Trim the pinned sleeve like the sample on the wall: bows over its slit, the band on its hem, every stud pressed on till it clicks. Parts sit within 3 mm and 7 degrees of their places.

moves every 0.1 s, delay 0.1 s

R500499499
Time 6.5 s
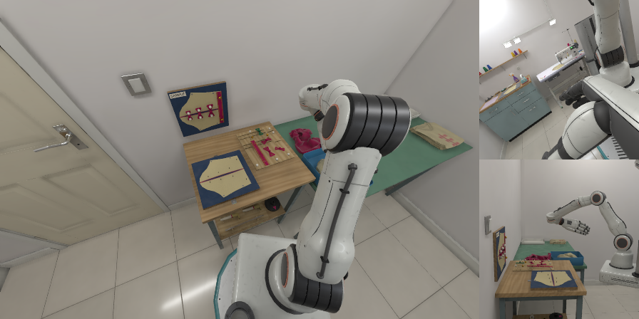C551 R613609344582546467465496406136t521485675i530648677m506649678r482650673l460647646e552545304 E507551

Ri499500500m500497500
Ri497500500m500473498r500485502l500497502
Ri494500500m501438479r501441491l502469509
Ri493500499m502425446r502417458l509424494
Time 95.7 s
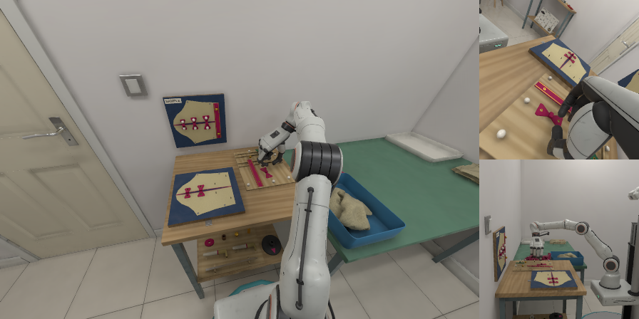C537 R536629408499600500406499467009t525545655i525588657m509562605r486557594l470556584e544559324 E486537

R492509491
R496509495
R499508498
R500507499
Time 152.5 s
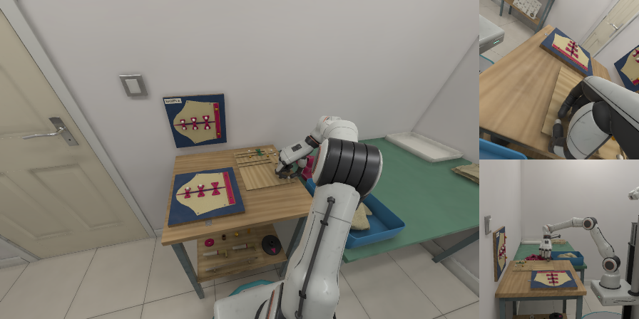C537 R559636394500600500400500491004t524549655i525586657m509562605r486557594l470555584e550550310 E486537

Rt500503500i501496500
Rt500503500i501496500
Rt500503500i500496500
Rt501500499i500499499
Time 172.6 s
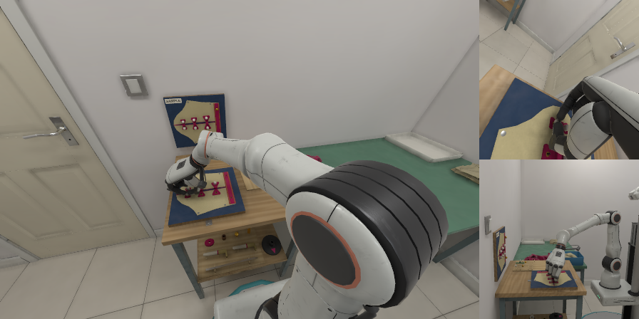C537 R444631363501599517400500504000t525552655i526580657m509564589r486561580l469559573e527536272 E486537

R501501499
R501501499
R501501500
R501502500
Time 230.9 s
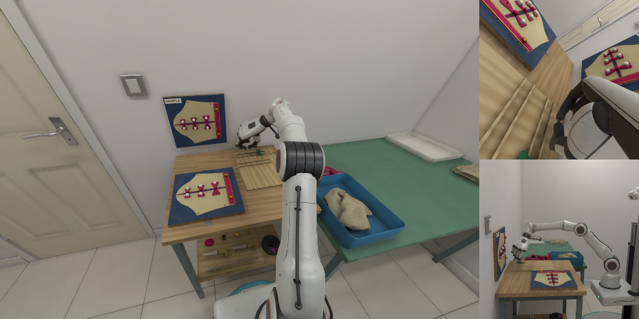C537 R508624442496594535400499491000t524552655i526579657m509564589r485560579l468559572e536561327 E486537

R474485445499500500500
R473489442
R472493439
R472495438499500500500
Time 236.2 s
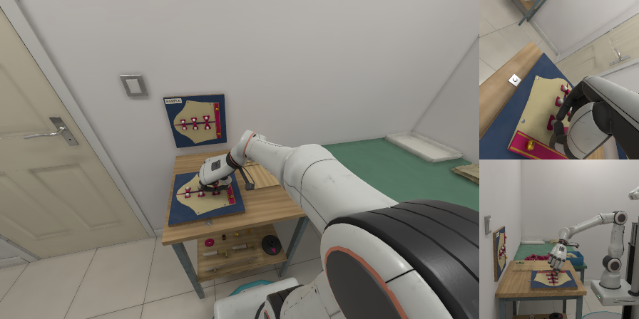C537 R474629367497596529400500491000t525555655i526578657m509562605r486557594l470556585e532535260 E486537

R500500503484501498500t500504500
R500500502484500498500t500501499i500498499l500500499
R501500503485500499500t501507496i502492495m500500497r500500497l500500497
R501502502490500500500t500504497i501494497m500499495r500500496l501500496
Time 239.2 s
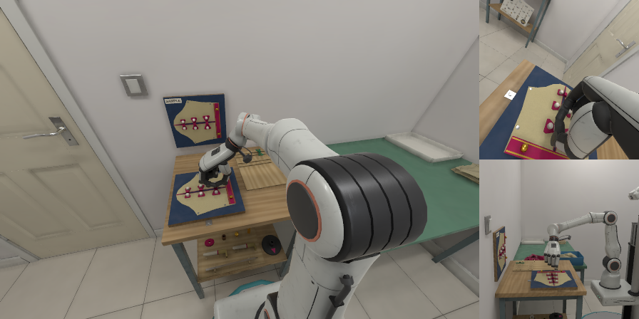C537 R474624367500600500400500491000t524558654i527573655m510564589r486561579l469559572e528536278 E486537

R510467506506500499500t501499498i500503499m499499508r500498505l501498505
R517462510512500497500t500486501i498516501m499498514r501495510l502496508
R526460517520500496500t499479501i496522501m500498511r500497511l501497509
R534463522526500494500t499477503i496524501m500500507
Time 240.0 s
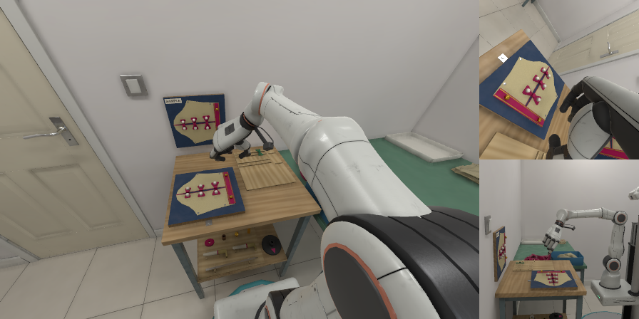C537 R494597384510587548401514495037t520527664i521608668m509562606r486557593l470555584e531536257 E486537

R535481525525500494500t501498505i500501503
R531481522521501495500t500500501
R522485516513501496500t499500501i499502501
R515490510508500497500
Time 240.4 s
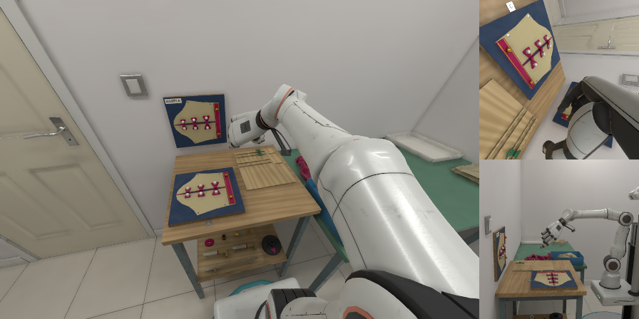C537 R509586396516563576403523502045t522521676i522612678m509562606r486557594l470555585e530537248 E486537

R507495505
hold
hold
hold
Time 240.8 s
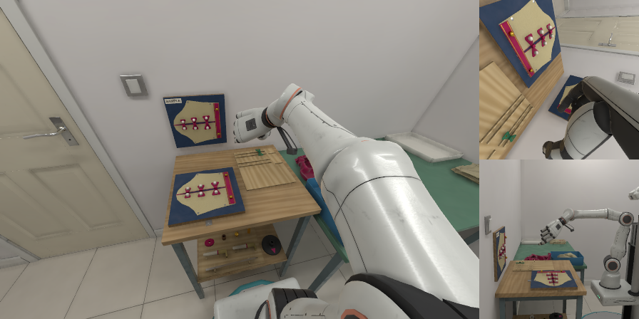C537 R513583399518558580403525504046t521520677i521613678m509562606r486557594l470555585e530537247 E486537

hold
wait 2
R501501501
hold
hold
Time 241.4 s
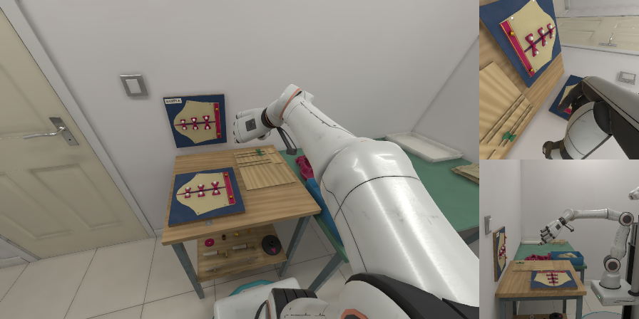C537 R513583400518558580403525504046t521520677i521613678m509562606r486557594l470555585e530537248 E486537

R500499499
hold
hold
hold
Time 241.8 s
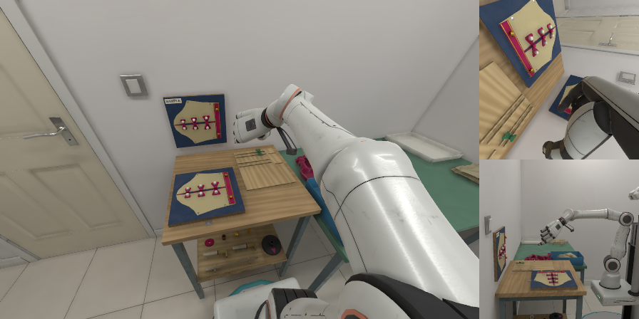C537 R513583400518558580403525504046t521520677i521613678m509562606r486557594l470555585e530537248 E486537

hold
hold
hold
hold
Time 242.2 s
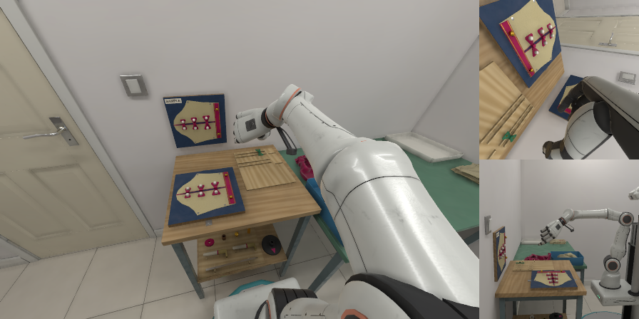C537 R513583400518558580403525504046t521520677i521613678m509562606r486557594l470555585e530537248 E486537

hold
hold
hold
hold
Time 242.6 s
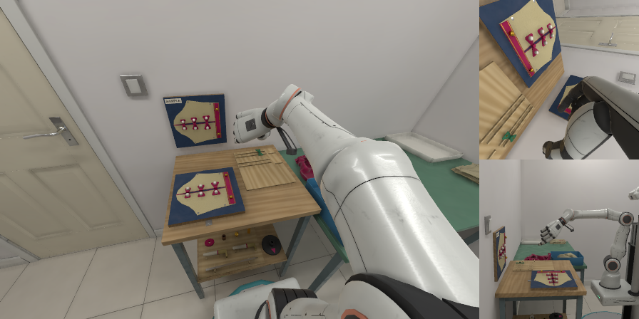C537 R513583400518558580403525504046t521520677i521613678m509562606r486557594l470555585e530537248 E486537

done
